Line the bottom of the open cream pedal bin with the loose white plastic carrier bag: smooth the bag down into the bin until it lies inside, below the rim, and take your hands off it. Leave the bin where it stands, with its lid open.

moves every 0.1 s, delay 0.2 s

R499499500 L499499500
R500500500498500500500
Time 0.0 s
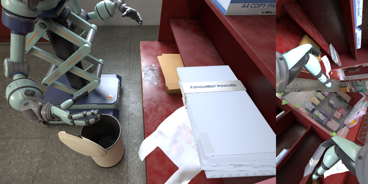C550 R457614331584497555555496416096t515488623i521606624m504606625r487607622e352624389 L491614498497500400405470503096t515512623i521394624m504394625r487393622e389633548

R501500500496501500500
R504500500492502501500
R507500500488503502500
R509500499485503503500
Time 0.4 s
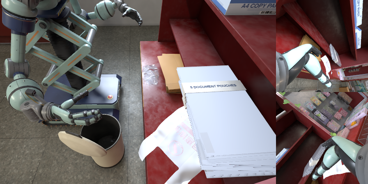C550 R458614331584499554554492416096t515488623i521606624m504606625r487607622e353624389 L491614498497500400405470503096t515512623i521394624m504394625r487393622e389633548

R509500499483503503500
R510500500482503503500
R510500500482502503500
R511500500482502503500
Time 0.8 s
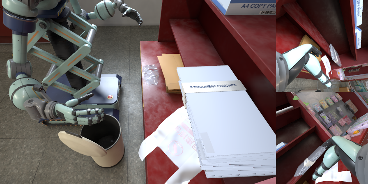C550 R462615330586514549551475418096t515488623i521606624m504606625r487607622e355625389 L491614498497500400405470503096t515512623i521394624m504394625r487393622e389633548

R511500500482502503500
R511500500482501504500
R510500500482501504500
R510500500482501504500
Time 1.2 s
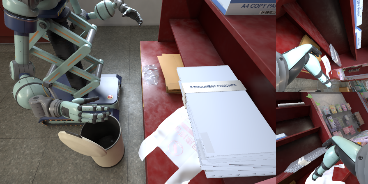C550 R467616330586530541551457425096t515488623i521606624m504606625r487607622e358626388 L491614498497500400405470503096t515512623i521394624m504394625r487393622e389633548

R510501500482501504500
R511501500482500504500
R511501501482499505500
R511501501482499505500
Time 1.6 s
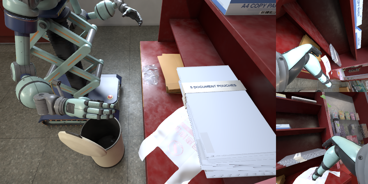C550 R472617330584545530553441439096t515488623i521606624m504606625r487607622e360626386 L491614498497500400405470503096t515512623i521394624m504394625r487393622e389633548

R510501500482500505500
R511500500482499505500
R511500500482499505500
R511501501482498506500
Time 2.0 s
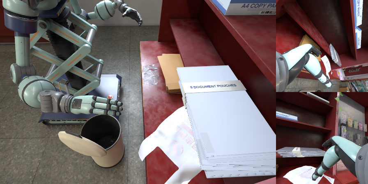C550 R477618330580557517558431456096t515488623i521606624m504606625r487607622e362626383 L491614498497500400405470503096t515512623i521394624m504394625r487393622e389633548

R511501501482498506500
R511502501483498507500
R511501500483499507500
R511501501483498507500
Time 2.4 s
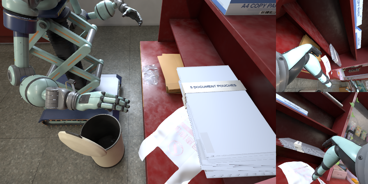C550 R482619329575567503565428477096t515488623i521606624m504606625r487607622e364624378 L491614498497500400405470503096t515512623i521394624m504394625r487393622e389633548

R511501501483498507500
R511502500484498507500
R511502500484497508500
R514502500484497509500
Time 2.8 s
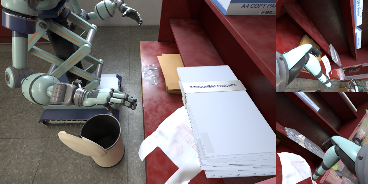C550 R487620329567573487573432496096t515488623i521606624m504606625r487607622e365622372 L491614498497500400405470503096t515512623i521394624m504394625r487393622e389633548

R517503501484497509500
R520504500484497509500
R523505500484496509500
R526505499485496510500
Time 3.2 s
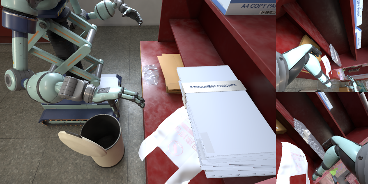C550 R493621329559576472581443515096t515488623i521606624m504606625r487607622e370620367 L491614498497500400405470503096t515512623i521394624m504394625r487393622e389633548

R527505499485497510500
R527505500486497511500
R526505500486497511500
R526505499486496511500
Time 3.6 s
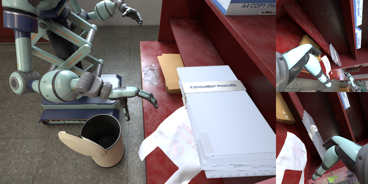C550 R504624328549576458587461530096t515488623i521606624m504606625r487607622e381617360 L491614498497500400405470503096t515512623i521394624m504394625r487393622e389633548

R526506500486496511500
R526505500487497511500
R524505500488497511500
R519503500490498509500
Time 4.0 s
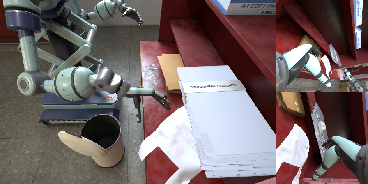C550 R516627327539573444590483541096t515488623i521606624m504606625r487607622e394613355 L491614498497500400405470503096t515512623i521394624m504394625r487393622e389633548

R512502500493498506500
R506501500496499503500
hold
hold
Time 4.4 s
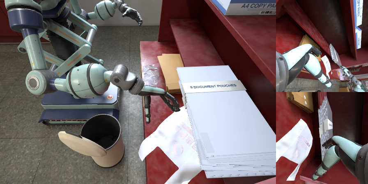C550 R523628327532569436589500545096t515488623i521606624m504606625r487607622e405609353 L491614498497500400405470503096t515512623i521394624m504394625r487393622e389633548

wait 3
R498499501
hold
R498499500
hold
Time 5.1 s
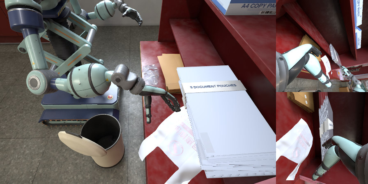C550 R523628327532569435589500545096t515488623i521606624m504606625r487607622e406609353 L491614498497500400405470503096t515512623i521394624m504394625r487393622e389633548

hold
L499500500
R498503500e510505504 L499503500e508504499
R498509500e510511504 L499509500e508510499
R499516500e510517504 L499515500e508516500
R499520500e509520503 L499521500e507520500
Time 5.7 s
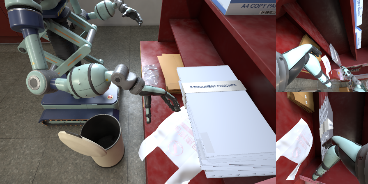C550 R523628327532569435590500545096t515488623i521606624m504606625r487607622e406609353 L491614498497500400405470503096t515512623i521394624m504394625r487393622e389633548

R499525500e508523504 L499525500e506522499
R498525500e508523504 L499525500e506522498
R498522500e508522503 L499521500e507521499
R499519500e509521502 L499520500e507521500
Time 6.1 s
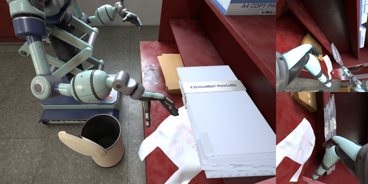C550 R523637327532569435590500545096t515488623i521606624m504606625r487607622e406618354 L491623498497500400405470503096t515512623i521394624m504394625r487393622e389641548

R499520500e509521502 L499520500e507522500
R499520500e509521502 L499520500e507522499
R498521500e508522503 L499520500e507522499
R498520500e508522503 L499520500e507521500
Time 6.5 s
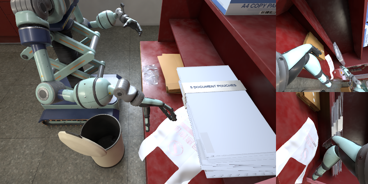C550 R523647327532569435590500545096t515488623i521606624m504606625r487607622e406627354 L491633498497500400405470503096t515512623i521394624m504394625r487393622e389650547

R499519501e508521503 L499520500e507521500
R499519500e508521502 L499520500e506521500
R499521500e508522502 L499521500e506522499
R499522500e508522502 L499521500e506522499
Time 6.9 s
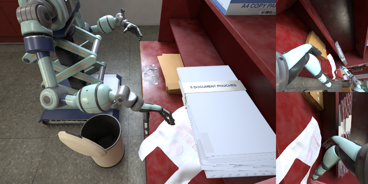C550 R523656327532569435590500545096t515488623i521606624m504606625r487607622e406636354 L491642498497500400405470503096t515512623i521394624m504394625r487393622e389659547

R499520500e508522502 L499520500e507522500
R499515500e508520501 L499515500e508521501
R498509500e508515501 L499509500e508515501
hold
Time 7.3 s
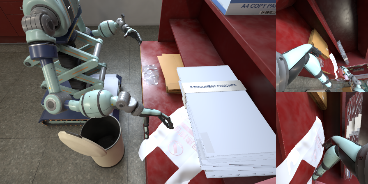C550 R523665327532569435590500545096t515488623i521606624m504606625r487607622e406645354 L491651498497500400405470503096t515512623i521394624m504394625r487393622e389669547

R499499500
hold
hold
hold
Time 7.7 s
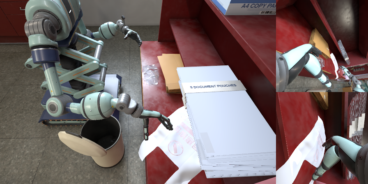C550 R523667327532569435589500545096t515488623i521606624m504606625r487607622e406649353 L491653498497500400405470503096t515512623i521394624m504394625r487393622e390673548

R506502501
R515505502
R528510504501500499500
R537513505
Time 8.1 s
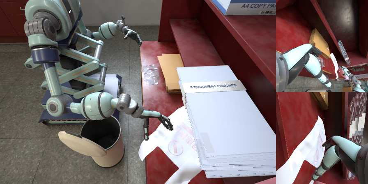C550 R524668327532569435590500545096t515488623i521606624m504606625r487607622e407649354 L491653498497500400405470503096t515512623i521394624m504394625r487393622e390673548

R544515506501500498500
R546515505
R544515506500500498500
R540513506500499498500
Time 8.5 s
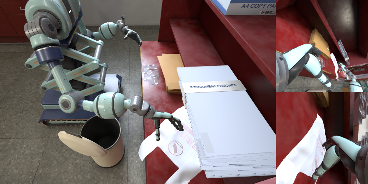C550 R539674328533570436590498544096t515488623i521606624m504606625r487607622e421648359 L491653498497500400405470503096t515512623i521394624m504394625r487393622e390673548

R533513505501499498500
R525513502
R514514500
R506515499
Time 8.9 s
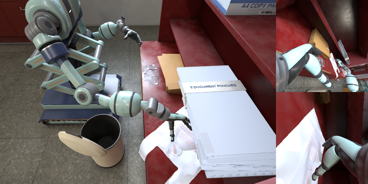C550 R556680330534570437589496545096t515488623i521606624m504606625r487607622e439643367 L491654498497500400405470503096t515512623i521394624m504394625r487393622e390673548

R501515497
R499515498
R498511499
R497508500
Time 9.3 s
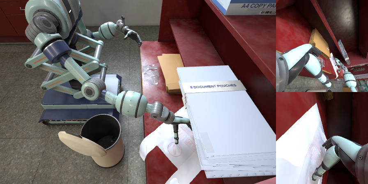C550 R561687329535570437589496545096t515488623i521606624m504606625r487607622e446638371 L491654498497500400405470503096t515512623i521394624m504394625r487393622e390673548

hold
Rt505501501
Rt507502501i503499500
Rt508502501
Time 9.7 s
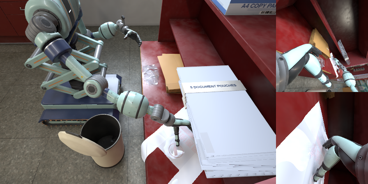C550 R562689328535569437589495545096t511487622i519606624m504606625r487607622e448636372 L491653498497500400405470503096t515512623i521394624m504394625r487393622e390672548

hold
Rt509503502i504499501
Rt510503502
Rt510503502i504498501
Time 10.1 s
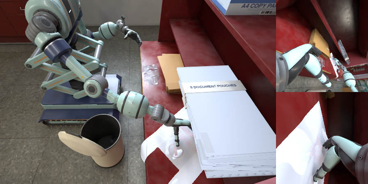C550 R562689328535569437589495545096t511486622i520607623m504606625r487607622e448636372 L491653498497500400405470503096t515512623i521394624m504394625r487393622e390673548

Rt509503502i503495502m500499500r500499500
R494505503t504505502i501495502m500496500r500496500
R494503502t503506502i500491502m500495500r500495500
R494502502t503507502i501495501m500495500r500495500
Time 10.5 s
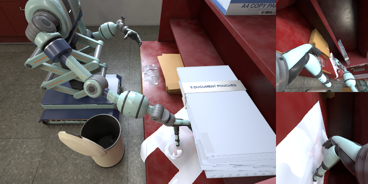C550 R562689328535569437589495545096t512487622i521606624m504606625r487606622e449636372 L491653498497500400405470503096t515512623i521394624m504394625r487393622e390673548

Ri501496501m500495500r500495500
R494502502t503505501i502495500m500495500r500495500
Rt503507501i502493501m500495500r500495500
R495501503m500495500r500495500
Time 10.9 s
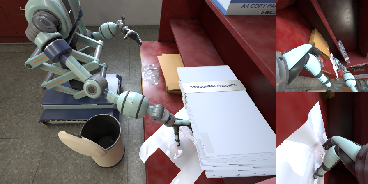C550 R562689328535569437589495545094t512492624i519602625m504599625r488599622e448636372 L491653498497500400405470503096t515512623i521394624m504394625r487393622e390673548

Rt503506500i501493500m500495500r500495500
Rt503505500i501494500m500495500r500495500
Rt503505500i501494500m500495500r500495500
R494501502t503507501i501493501m500495500r500495500
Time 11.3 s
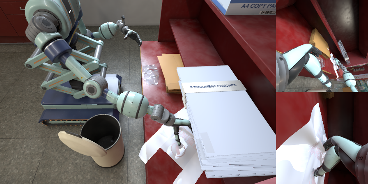C550 R562688328535569437589495545082t512498624i520596625m504593625r488593622e448636372 L491653498497500400405470503096t515512623i521394624m504394625r487393622e390673548

Rt503507501i501493501m500495500r500495500
Rt502507500i501493500m500495500r500495500
Rt502505500m500495500r500495500
R496501502t502505500i501494500m500495500r500495500
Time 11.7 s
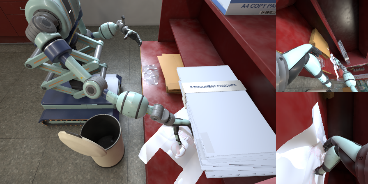C550 R562688328535569437589495545071t513503624i520591625m504586625r488586622e447637372 L491653498497500400405470503096t515512623i521394624m504394625r487393622e390673548

Rt502506500i501493500m500495500r500495500
Rm500495500r500495500
Rt502506500i501494500m500495500r500495500
Rt502506501i501494501m500495500r500495500
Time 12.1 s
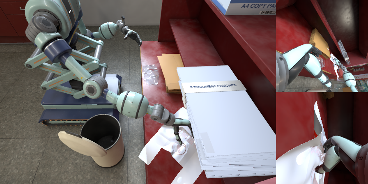C550 R562688328535569437589495545060t513508624i520586625m504580625r488580622e448636372 L491654498497500400405470503096t515512623i521394624m504394625r487393622e390673548

Ri501494501m500495500r500495500
R495501501t501505500m500495500r500495500
Rt501504500m500495500r500495500
Rt501505500i501496500m500495500r500495500
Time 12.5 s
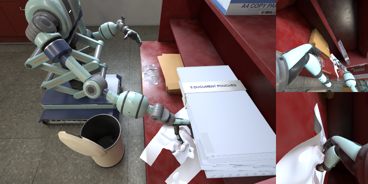C550 R562688329536569437589495545051t514513625i520583626m504574625r488574622e448636372 L491653498497500400405470503096t515512623i521394624m504394625r487393622e390673548

Rt501505500i501496500m500495500r500495500
Rt501505500m500495500r500495500
Rt501505500i501496500m500495500r500495500
Rt501505500m500495500r500495500
